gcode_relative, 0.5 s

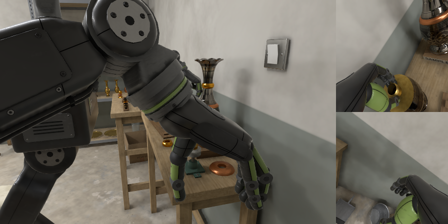R 286 -414 245, 0 0 -100, 99 -17 0, 69, tips 15 5 125, 21 89 126, 4 89 125, -12 90 122, -27 89 109. L 541 372 184, 0 0 -100, -83 56 0, 22, tips 15 -28 124, 24 -66 125, 6 -63 125, -10 -41 57, -22 -41 52. Base. Camera 178 -633 429, 22 93 -30, 97 -23 -2

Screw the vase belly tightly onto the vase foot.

T1 G91 G1 X1.4 Y-0.6 Z-0.6 A0.0 B0.0 C0.0 S69.6
T2 G91 G1 X1.8 Y-0.5 Z0.2 A-0.5 B-0.6 C-31.3 S6.9
T2 M100 (middle) 0.2 1.4 -1.0
T2 M100 (ring) -0.9 -1.4 -1.2
T2 M100 (little) -0.3 -0.9 -1.8
